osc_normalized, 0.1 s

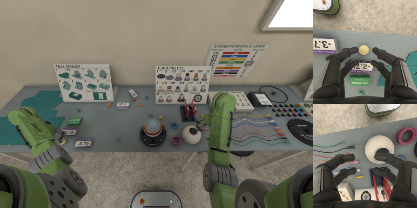R 468 -296 126, 1 0 -100, 12 99 0, 40, tips 18 -28 131, 18 28 131, -18 28 131, -18 -28 131. L 430 615 63, 0 0 -100, -5 100 0, 33, tips 18 25 146, 18 -24 147, -18 -23 147, -18 23 146. Base. Head 0 50. Camera 110 2 788, 64 0 -77, 0 -100 0

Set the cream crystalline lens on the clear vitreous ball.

[0.000, 0.000, 0.000, 0.000, 0.000, 0.000, 0.36, 0.000, 0.000, 0.000, 0.000, 0.000, 0.000, 0.000, 0.000, 0.000, 0.000, 0.000, 0.000, 0.000, 0.000, 0.000, 0.000, 0.000, 0.000, 0.48, 0.000, 0.000, 0.000, 0.000, 0.000, 0.000, 0.000, 0.000, 0.000, 0.000, 0.000, 0.000, 0.000, 0.000, 0.000, 0.000, 0.000]
